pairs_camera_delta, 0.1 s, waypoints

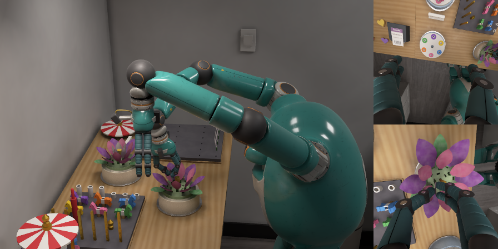R -59 170 1908, 22 80 56, 97 -10 -23, 0, tips 0 -9 145, 12 8 147, -12 8 147. L -108 86 1415, 2 90 44, 2 -44 90, 126, tips 0 75 145, 12 -74 147, -12 -74 147. Base. Camera 1148, -2 -89 -45

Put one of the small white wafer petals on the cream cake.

R: position x=+1 y=+3 z=+7 rotation rx=-4.2 ry=-0.3 rz=+0.6 grip=-1 thumb thumb_x=+0 thumb_y=+4 thumb_z=-2 index index_x=+0 index_y=-3 index_z=-1 middle middle_x=+0 middle_y=-3 middle_z=-1 | L: position x=+0 y=+0 z=+1 rotation rx=+0.6 ry=-0.2 rz=+0.2 | base forward=+0 left=+0 turn_left=+0.0
